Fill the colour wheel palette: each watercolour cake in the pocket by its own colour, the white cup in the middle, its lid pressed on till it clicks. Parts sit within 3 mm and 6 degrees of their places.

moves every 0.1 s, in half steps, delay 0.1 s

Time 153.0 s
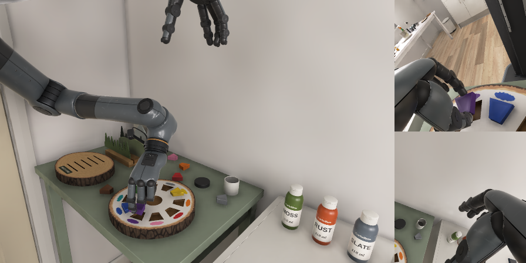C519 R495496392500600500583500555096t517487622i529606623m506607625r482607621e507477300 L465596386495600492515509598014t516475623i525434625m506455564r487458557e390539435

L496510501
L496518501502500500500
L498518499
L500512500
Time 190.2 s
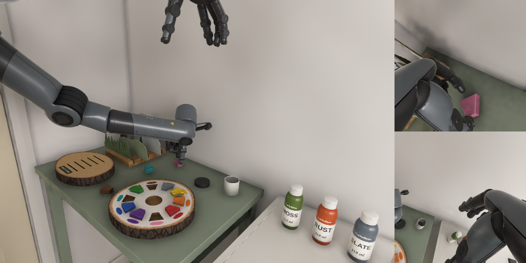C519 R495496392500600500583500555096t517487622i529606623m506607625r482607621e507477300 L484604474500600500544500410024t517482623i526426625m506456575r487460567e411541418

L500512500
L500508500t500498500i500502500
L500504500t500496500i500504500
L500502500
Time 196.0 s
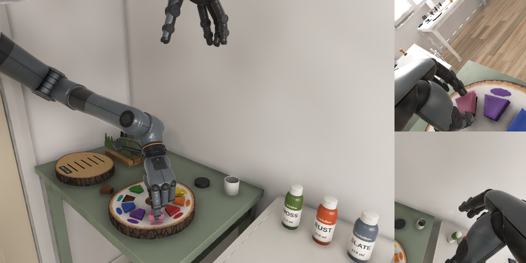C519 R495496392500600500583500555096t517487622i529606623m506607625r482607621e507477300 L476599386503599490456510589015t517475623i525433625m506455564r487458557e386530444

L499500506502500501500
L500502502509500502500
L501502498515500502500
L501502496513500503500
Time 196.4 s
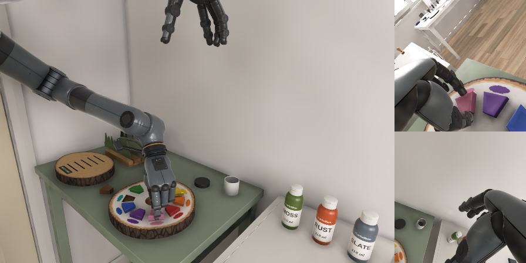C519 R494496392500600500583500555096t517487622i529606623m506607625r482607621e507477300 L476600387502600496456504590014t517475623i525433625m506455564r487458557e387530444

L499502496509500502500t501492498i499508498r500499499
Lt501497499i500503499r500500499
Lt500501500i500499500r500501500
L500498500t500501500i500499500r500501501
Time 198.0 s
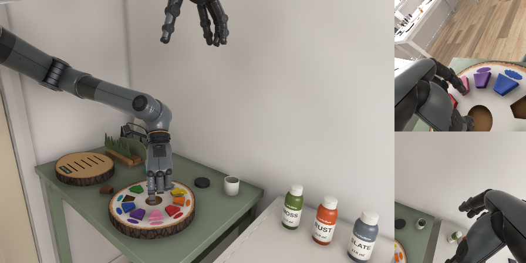C519 R494496392500600500583500555096t517487622i529606623m506607625r482607621e507477300 L472595403501600500489500599024t516482623i526426625m506456574r487460566e390522448

L481500589498554500500
L481498589500554502500
L480500587500554502500
L480500587500554502500
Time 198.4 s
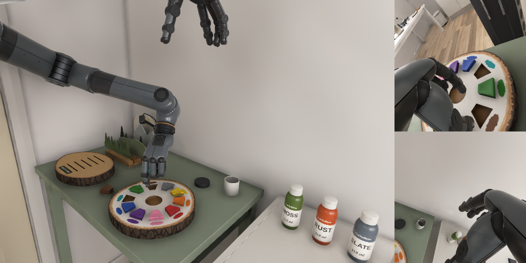C519 R494496392500600500583500555096t517487622i529606623m506607625r482607621e507477300 L468595422501600499529501596024t516482623i526426625m506456574r487460566e395519448

L480500587502554501500
L479500590502554501500
L479500590502554501500e534480496
L480502587502552501500
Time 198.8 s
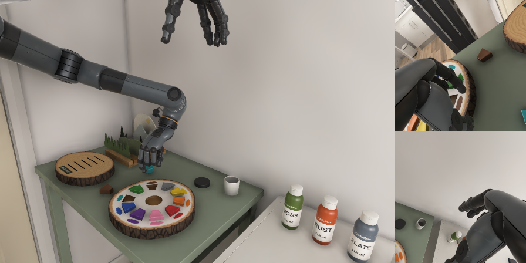C519 R495496392500600500583500555096t517487622i529606623m506607625r482607621e507477300 L464595441501600499564500577024t516482623i526426625m506456574r487460566e401516447

L480502587502552501500
L480506579502548501500
L486516561502538501500
L490526542502526501500
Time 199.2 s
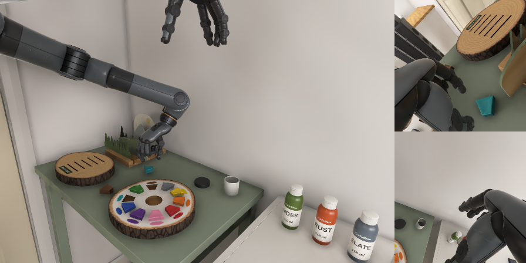C519 R494496392500600500583500555096t517487622i529606623m506607625r482607621e507477300 L460596458500600499586500551024t516482623i526426625m506456574r487460566e406515445

L495518522
L498506507502504500500
L500500500
hold
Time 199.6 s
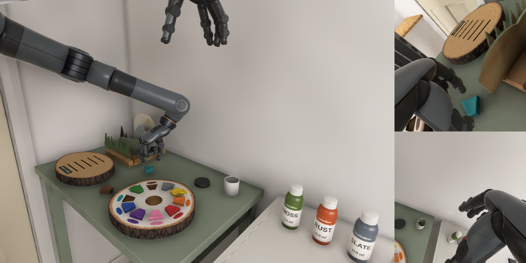C519 R495496392500600500583500555096t517487622i529606623m506607625r482607621e507477300 L460599460500600500589500546024t516482623i526426625m506456574r487460566e407516444

L500502498
L496514493
L493528487
L495532489
L497528495
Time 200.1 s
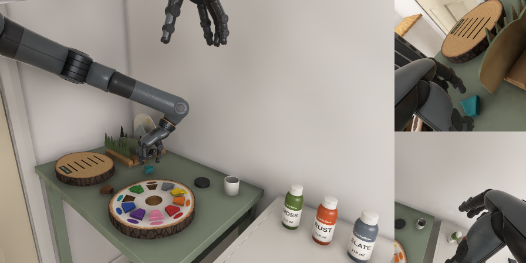C519 R495496392500600500583500555096t517487622i529606623m506607625r482607621e507477300 L459603459500600500589500546024t516482623i526426625m506456574r487460566e407518443

L498518499
L500512498t501497500i500503500
L500506500t501495500i500505500
hold
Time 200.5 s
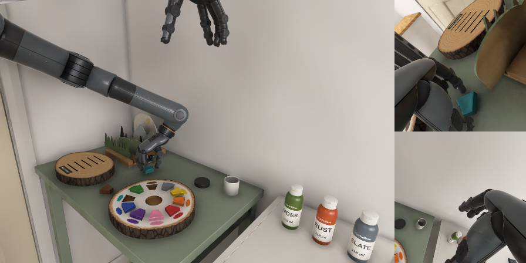C519 R495496392500600500583500555096t517487622i529606623m506607625r482607621e507477300 L459606458500600500589500546022t517480623i526428625m506456574r487460566e408520441

L500502500t500496500i500505500
Lt500497500i500505500
L500500500t500497500i500505500
Lt500498499i500503499
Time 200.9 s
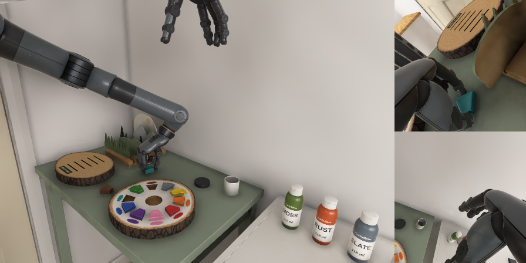C519 R494496392500600500583500555096t517487622i529606623m506607625r482607621e507477300 L459607458500600500589500546016t517477624i525432625m506456574r487460566e408520441

Lt501493499i500506498m500500498r500500499
Lt501489498i499510497m500500497r500500497
L500494498t501489498i499510497m500500497
L498464492500502500500t501488498i499512497m500500497r500500497
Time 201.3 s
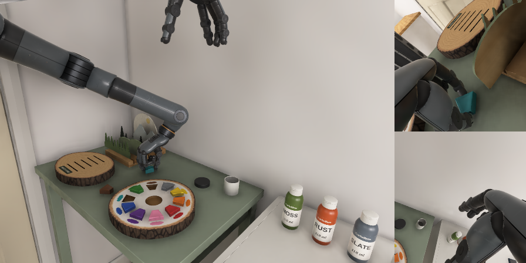C519 R495496392500600500583500555096t517487622i529606623m506607625r482607621e507477300 L459607458500600500589500546014t516475623i525433625m506456572r487460564e408520442

L497436478500504502500m500500497r500500497
L495436446499510504500m500500497r500500497e468468529
L493454411499514504500t503488498m500500497r500500497e478480520
L492474393499518506500e496480509
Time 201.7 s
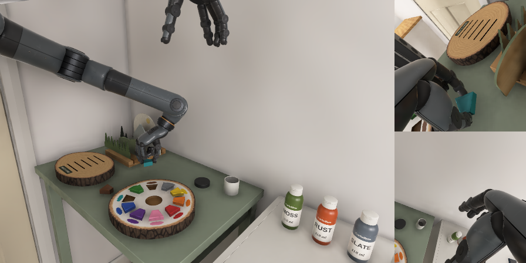C519 R494496392500600500583500555096t517487622i529606623m506607625r482607621e507477300 L458595450499600500591501541014t515475624i525434625m506456568r487460561e401514448

L490490385498518507500m500500497r500499497e513486501
L490498383498518507500e518502491
L490502383498518507500e532498486
L489502389498518507500m500499498r500499499e539496482
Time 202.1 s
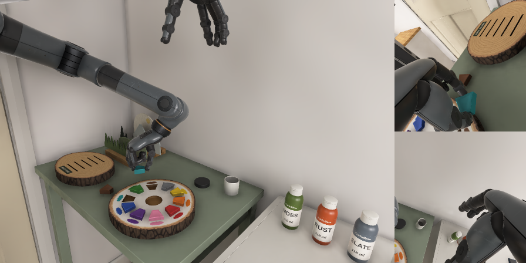C519 R495496392500600500583500555096t517487622i529606623m506607625r482607621e507477300 L455593425495600500596505529014t516475624i525434625m506456565r487459557e405512446

L490504400499516506500e537508476
L493510419499514506500
L496516443499510504500
L497512472
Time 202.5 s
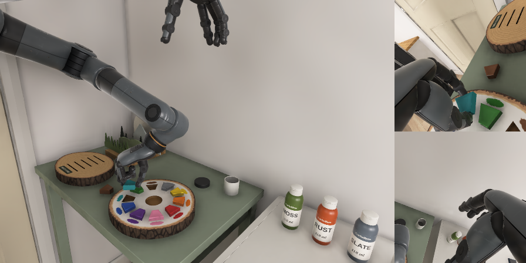C519 R495495392500600500583500555096t517487622i529606623m506607625r482607621e507477300 L453595406490600501598509517014t516475624i525434625m506455564r487458557e412515441

hold
hold
hold
hold
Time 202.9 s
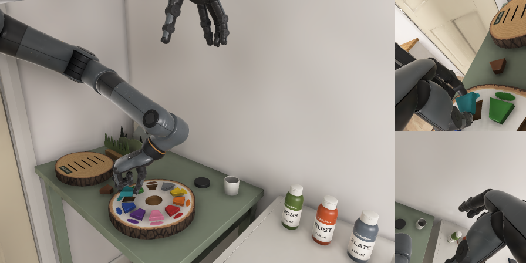C519 R494496392500600500583500555096t517487622i529606623m506607625r482607621e507477300 L453596404490599501598510516014t516475624i525434625m506455564r487458557e412515441

hold
L500510500501500498500
L499520502
L499518502
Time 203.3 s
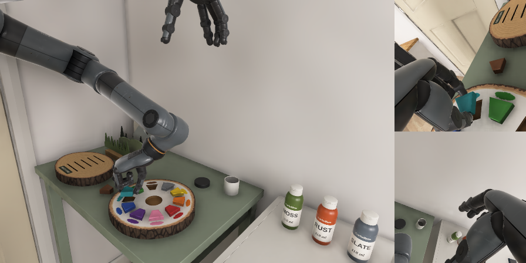C519 R495496392500600500583500555096t517487622i529606623m506607625r482607621e507477300 L453597404491600502598509517014t516475624i525434625m506455564r487458557e412516441

L500512500
L500508500
L502504500
L506502501501500498500t504488497r500499500
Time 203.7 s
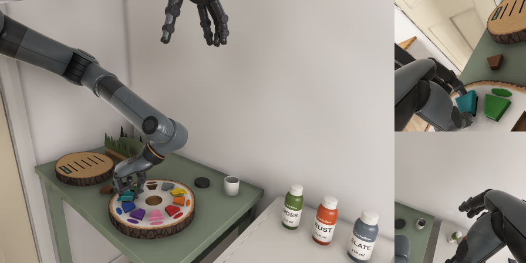C519 R495496392500600500583500555096t517487622i529606623m506607625r482607621e507477300 L453600404491600502598509517014t516475624i525434625m506455564r487458557e412517440

L506500501501500496500
L502502500500500490500
L498502500499500486500
L496502501499500486500
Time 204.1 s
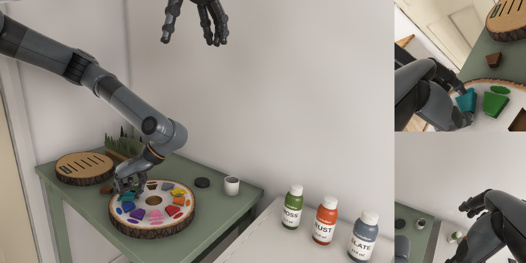C519 R494495392500600500583500555096t517487622i529606623m506607625r482607621e507477300 L454600404496600502599504517014t517474623i525432625m506455564r486457557e410517442

L498502500t502492498i499510497
L498502500499500496500t501497499i500503499
L500500500t500501500i500499500
L500498500500500500500t500501500i500499500
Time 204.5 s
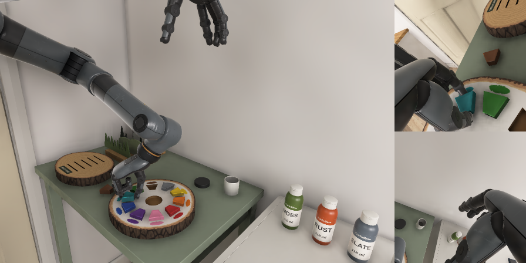C519 R494496392500600500583500555096t517487622i529606623m506607625r482607621e507477300 L453601404501600501599498516015t517475623i525432625m506455564r486457557e408516443

Lt500502500i500498500
Lt500502500i500498500
Lt500505500i500495500m500500502r500501501
Lt500505500m500501506r500501505
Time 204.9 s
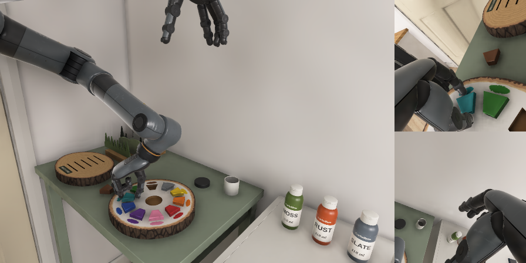C519 R495496392500600500583500555096t517487622i529606623m506607625r482607621e507477300 L453600404501600501599499516019t517477623i526429625m506455564r486457557e408516443

Lm500502507r500501505
L498498500m500501507r500501505
L488480509504502499500m500500505r500501505
L472464521508504500500m500499504r500501504
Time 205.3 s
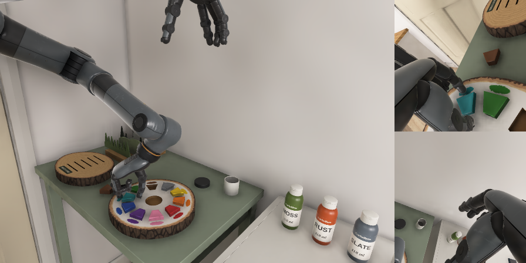C519 R495496392500600500583500555096t517487622i529606623m506607625r482607621e507477300 L453600404501600501599499516024t517482623i526425625m506457572r487459563e407515444

L450470541516508500500
L431488556522512499500r500500501
L426500559522514499500r500500501e454470530
L435508553520512499500
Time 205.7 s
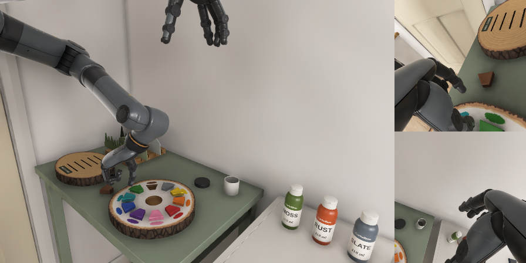C519 R495496392500600500583500555096t517487622i529606623m506607625r482607621e507477300 L441595414503599514600496509025t517482623i526425625m506456575r487460566e398509451

L454518538516508500500
L470526522511504501500
L486518512
L497506503502502500500
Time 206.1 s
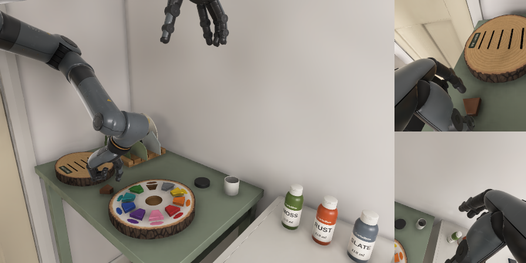C519 R494496392500600500583500555096t517487622i529606623m506607625r482607621e507477300 L432599422504597524600495503025t517482623i526425625m506456575r487460567e394509452

L500500500
L500500500500500500500
L500502500
L495514497
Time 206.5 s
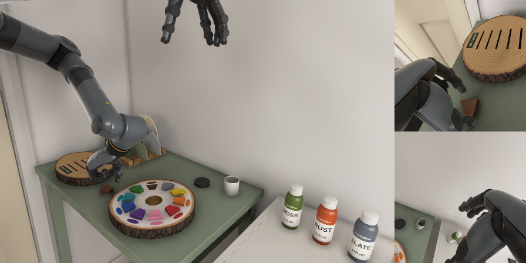C519 R494496392500600500583500555096t517487622i529606623m506607625r482607621e507477300 L432599422505597524600494503025t517482623i526425625m506456575r487460567e394509452

L490526494500502500500
L491530496500504500500
L496526499
L498520499
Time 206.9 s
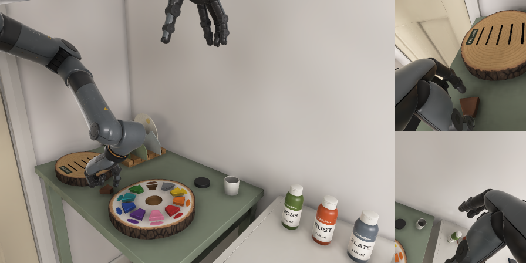C519 R495496392500600500583500555096t517487622i529606623m506607625r482607621e507477300 L431605422505597524600495501025t517482623i526425625m506456575r487460567e394512451

L500512500t500498500i500504499
L500506500t500495500i499506499
hold
Lt500496500i500504500
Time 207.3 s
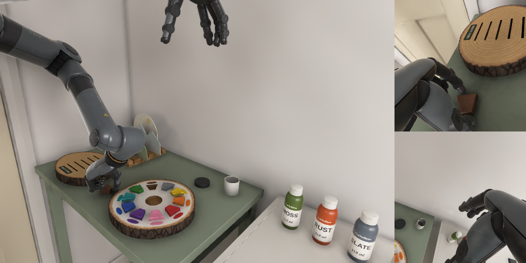C519 R495496392500600500583500555096t517487622i529606623m506607625r482607621e507477300 L431607422505597524600495501019t517479623i526430624m506456575r487460567e394513451

L500500500t500497500
Lt500501500i500499500
Lt501497499i500503499m500500499r500500499
Lt501492498i500507498m500500497r500500497
Lt501489498i499510498
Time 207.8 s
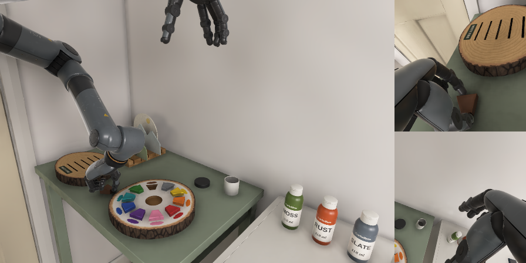C519 R495496392500600500583500555096t517487622i529606623m506607625r482607621e507477300 L431607422505597524600495501016t517477623i525432624m506456574r487460566e394513451

L500494500m500500497r500500497
L502466500500502500500t501490498i499510498m500500497r500500497
L510438500500508500500m500500497r500500497
L531436499500524502500t501490498i499511497m500500497r500500497
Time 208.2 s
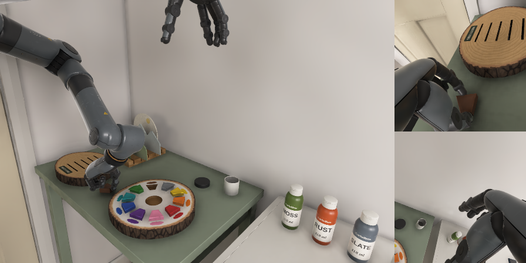C519 R495496392500600500583500555096t517487622i529606623m506607625r482607621e507477300 L431602422505597524600494500015t516475623i525433624m506456570r487460562e394509452

L547450499503538505500m500500497r500500497
L557472496503544505500e556484484
L559490498503546505500t502489498m500500497r500499498e565476480
L559498498503548503500e559478479
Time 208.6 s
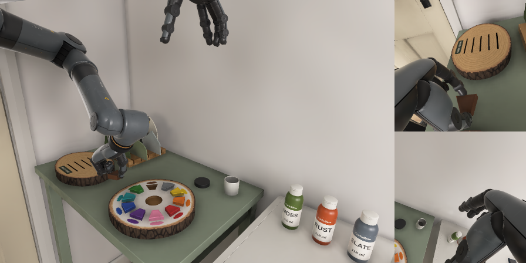C519 R494496392500600500583500555096t517487622i529606623m506607625r482607621e507477300 L441593421509597523596498472014t516475623i525433624m506456567r487460559e404505450

L557500498503548503500e556478476
L555500499503548503500m500499498r500499499e555472474
L557500498504546501500e546476476
L555500497504544501500
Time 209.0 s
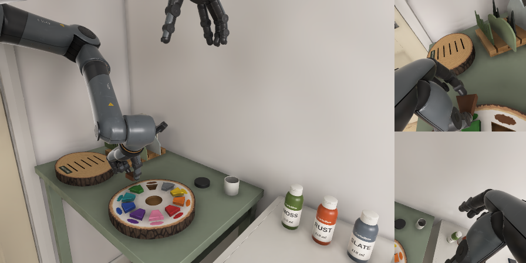C519 R494495392500600500583500555096t517487622i529606623m506607625r482607621e507477300 L454593421514597522580502440015t516475623i525433624m506455564r487458557e416500444

L549504498502540501500
L537510499502532500500
L525516500502522500500
L513510501502512500500
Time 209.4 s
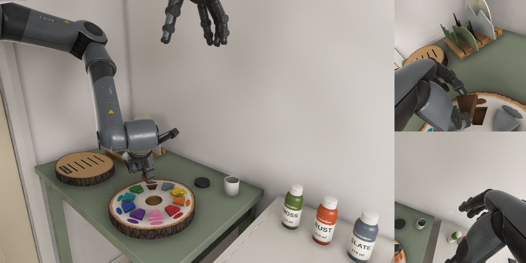C519 R495496392500600500583500555096t517487622i529606623m506607625r482607621e507477300 L464595420519596519561504421015t516475623i525433624m506455563r487458557e420499441

L504504501
hold
L500500498t503490498r500499499
hold
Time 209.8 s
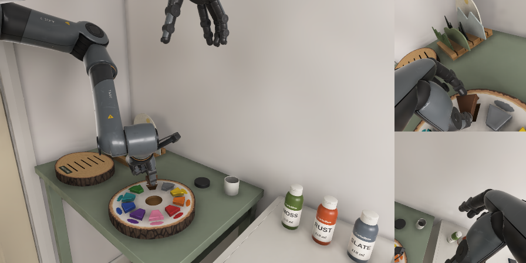C519 R495496392500600500583500555096t517487622i529606623m506607625r482607621e507477300 L465596420520596519558504419015t516475623i525433624m506455563r487458557e420500441

hold
L498510500500502498500
L498518500501502496500
L498518500
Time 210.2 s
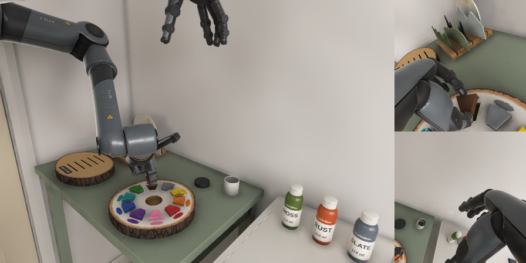C519 R495496392500600500583500555096t517487622i529606623m506607625r482607621e507477300 L465597420521596519557504418015t517475623i525433624m506455563r486457556e420501441

L500512500
L500508500
L500504498
L501502496498500499500
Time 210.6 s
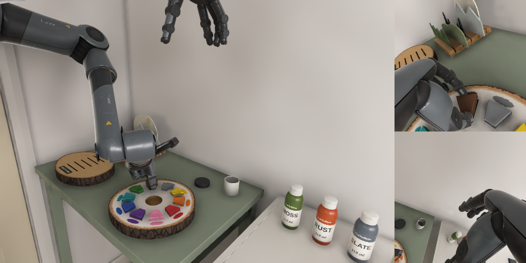C519 R495496392500600500583500555096t517487622i529606623m506607625r482607621e507477300 L465600420522596520557504418015t517475623i525433624m506455563r486457556e420502440

L502500493
L500502498491500498500
L499504502485500498500
L499504502487500497500
